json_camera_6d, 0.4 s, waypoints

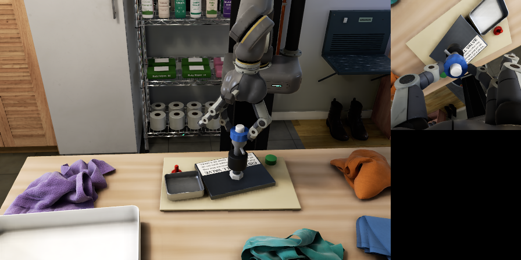R 121 -3 1032, -3 83 56, -84 -33 44, 44, tips 0 -36 175, 30 104 173, 0 32 177, -30 96 175. Camera 749, 1 -84 -54
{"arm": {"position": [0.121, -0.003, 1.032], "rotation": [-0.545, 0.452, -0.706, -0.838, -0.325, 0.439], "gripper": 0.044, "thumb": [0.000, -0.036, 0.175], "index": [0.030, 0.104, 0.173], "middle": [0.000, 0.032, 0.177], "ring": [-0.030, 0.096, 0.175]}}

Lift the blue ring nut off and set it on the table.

{"arm": {"position": [0.120, -0.004, 1.031], "rotation": [0.249, 0.527, -0.812, -0.968, 0.105, -0.228], "gripper": 0.029, "thumb": [0.000, -0.005, 0.164], "index": [0.030, 0.107, 0.170], "middle": [0.000, -0.013, 0.158], "ring": [-0.030, 0.095, 0.176]}}
